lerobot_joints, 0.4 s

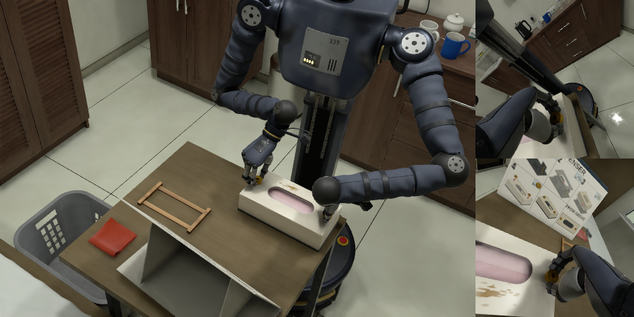R joints 3 18 -58 129 -26 -107 72, 328 -74 876, 1 0 -100, 93 -37 0, 22, tips 14 29 124, 23 66 125, 6 65 125, -10 42 56, -22 42 51. L joints 54 38 -78 98 94 -99 -115, 358 163 875, 0 0 -100, 99 10 0, 21, tips 15 -29 124, 24 -64 125, 6 -66 125, -10 -43 56, -22 -41 51. Torso joints 778. Base. Camera 1347 292 1974, -67 -29 -69, -44 90 5
{"right_j1.pos": 2.5, "right_j2.pos": 17.8, "right_j3.pos": -57.8, "right_j4.pos": 129.0, "right_j5.pos": -26.2, "right_j6.pos": -106.7, "right_j7.pos": 71.8, "right_grip.pos": 22, "right_thumb_x.pos": 14.3, "right_thumb_y.pos": 28.7, "right_thumb_z.pos": 124.1, "right_index_x.pos": 23.4, "right_index_y.pos": 65.8, "right_index_z.pos": 124.8, "right_middle_x.pos": 6.3, "right_middle_y.pos": 64.7, "right_middle_z.pos": 124.9, "right_ring_x.pos": -10.1, "right_ring_y.pos": 42.5, "right_ring_z.pos": 56.2, "right_little_x.pos": -21.9, "right_little_y.pos": 41.5, "right_little_z.pos": 51.1, "left_j1.pos": 53.6, "left_j2.pos": 37.7, "left_j3.pos": -78.3, "left_j4.pos": 97.7, "left_j5.pos": 93.9, "left_j6.pos": -98.9, "left_j7.pos": -114.6, "left_grip.pos": 22, "left_thumb_x.pos": 14.8, "left_thumb_y.pos": -29.1, "left_thumb_z.pos": 123.8, "left_index_x.pos": 23.9, "left_index_y.pos": -63.9, "left_index_z.pos": 124.6, "left_middle_x.pos": 6.3, "left_middle_y.pos": -65.9, "left_middle_z.pos": 125.1, "left_ring_x.pos": -10.1, "left_ring_y.pos": -43.1, "left_ring_z.pos": 55.9, "left_little_x.pos": -21.8, "left_little_y.pos": -41.5, "left_little_z.pos": 51.1, "t1.pos": 777.8, "forward.pos": 0.0, "left.pos": 0.0, "turn_left.pos": 0.0}

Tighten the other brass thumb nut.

{"right_j1.pos": 4.6, "right_j2.pos": 25.2, "right_j3.pos": -58.4, "right_j4.pos": 132.1, "right_j5.pos": -17.0, "right_j6.pos": -96.5, "right_j7.pos": 62.8, "right_grip.pos": 22, "right_thumb_x.pos": 14.5, "right_thumb_y.pos": 27.6, "right_thumb_z.pos": 124.1, "right_index_x.pos": 23.3, "right_index_y.pos": 66.8, "right_index_z.pos": 124.9, "right_middle_x.pos": 6.3, "right_middle_y.pos": 65.7, "right_middle_z.pos": 124.9, "right_ring_x.pos": -10.6, "right_ring_y.pos": 42.1, "right_ring_z.pos": 55.9, "right_little_x.pos": -21.3, "right_little_y.pos": 40.7, "right_little_z.pos": 51.1, "left_j1.pos": 50.5, "left_j2.pos": 41.4, "left_j3.pos": -74.4, "left_j4.pos": 99.0, "left_j5.pos": 95.9, "left_j6.pos": -91.8, "left_j7.pos": -103.5, "left_grip.pos": 21, "left_thumb_x.pos": 14.7, "left_thumb_y.pos": -28.0, "left_thumb_z.pos": 123.9, "left_index_x.pos": 23.9, "left_index_y.pos": -65.0, "left_index_z.pos": 124.6, "left_middle_x.pos": 6.5, "left_middle_y.pos": -67.1, "left_middle_z.pos": 125.2, "left_ring_x.pos": -10.4, "left_ring_y.pos": -42.6, "left_ring_z.pos": 56.1, "left_little_x.pos": -21.1, "left_little_y.pos": -40.7, "left_little_z.pos": 51.4, "t1.pos": 777.8, "forward.pos": 0.0, "left.pos": 0.0, "turn_left.pos": 0.0}
